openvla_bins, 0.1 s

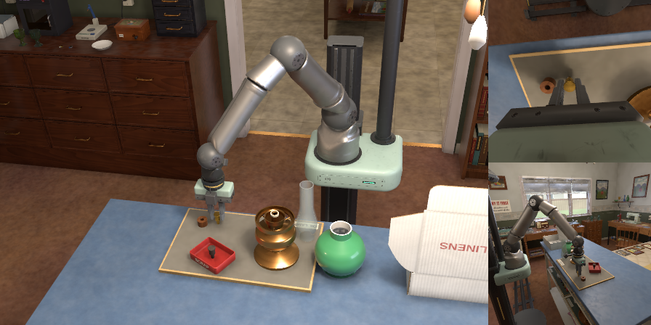R -83 163 1753, 6 82 57, 97 9 -23, 21. Camera 1184, -7 -82 -58

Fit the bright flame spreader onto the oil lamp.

129 123 124 128 128 128 1
